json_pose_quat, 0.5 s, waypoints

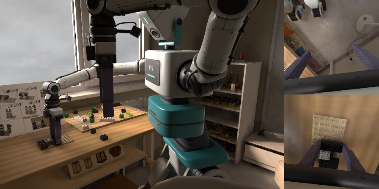R 573 -215 28, 0 0 -100, -47 88 0, 63. L 354 260 317, 0 0 -100, 0 100 0, 128. Base. Camera 393 811 467, -24 -95 -22, -97 25 0
{"right": {"position": [0.573, -0.215, 0.028], "rotation": [0.001, -0.241, 0.970, -0.001], "gripper": 0.063}, "left": {"position": [0.354, 0.260, 0.317], "rotation": [0.001, 0.000, 1.000, 0.000], "gripper": 0.128}, "base": [0.000, 0.000, 0.000]}

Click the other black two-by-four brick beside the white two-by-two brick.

{"right": {"position": [0.572, -0.217, 0.018], "rotation": [0.002, -0.236, 0.972, 0.000], "gripper": 0.053}, "left": {"position": [0.355, 0.260, 0.316], "rotation": [0.000, 0.000, 1.000, 0.000]}}
